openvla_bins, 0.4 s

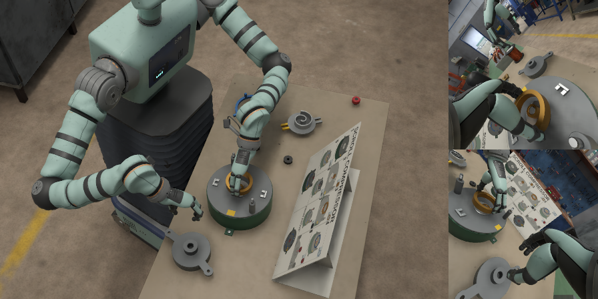R -102 167 1384, 4 61 79, 98 13 -14, 40, tips 13 13 104, 18 66 105, 3 65 105. L 42 90 1513, 4 61 79, 31 -76 57, 71, tips 13 2 105, 18 -81 106, 4 -81 106. Base. Camera 1367, -4 -61 -79

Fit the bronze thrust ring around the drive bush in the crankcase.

128 128 128 128 128 128 127 128 128 128 128 128 128 128 128 128 128 133 134 127 129 127 177 128 128 128 128 128 128 128 128 128 128 128 128
